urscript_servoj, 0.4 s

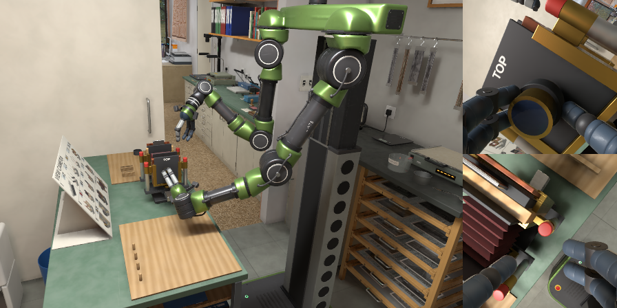R joints 33 -5 137 46 -99 125, 433 -330 1111, 26 0 -97, -74 -64 -20, 42, tips 0 -30 145, 12 29 146, -12 29 147. L joints -21 21 48 78 -72 -82, 529 -184 1004, 15 -93 32, -39 -36 -85, 36, tips 0 27 145, 12 -26 147, -12 -26 147. Torso joints 747. Base. Camera 780 1023 1605, -37 -85 -38, -92 38 4
servoj([0.5674, -0.0834, 2.3916, 0.7993, -1.7264, 2.1896]) # right
rq_move(170) # right
set_thumb([0.000, -0.030, 0.145]) # right
set_index([0.012, 0.029, 0.146]) # right
set_middle([-0.012, 0.029, 0.147]) # right
servoj([-0.3688, 0.3598, 0.8419, 1.3570, -1.2566, -1.4226]) # left
rq_move(183) # left
set_thumb([0.000, 0.027, 0.145]) # left
set_index([0.012, -0.026, 0.147]) # left
set_middle([-0.012, -0.026, 0.147]) # left
set_torso([0.747])
set_base([0.000, 0.000, 0.0000])

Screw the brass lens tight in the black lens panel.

rq_move(171) # right
set_thumb([0.000, -0.029, 0.145]) # right
set_index([0.012, 0.028, 0.146]) # right
servoj([-0.3626, 0.3878, 0.8026, 1.4958, -0.9227, -2.4479]) # left
rq_move(213) # left
set_thumb([0.000, 0.016, 0.142]) # left
set_index([0.012, -0.015, 0.144]) # left
set_middle([-0.012, -0.015, 0.144]) # left
set_base([0.000, 0.000, 0.0002])
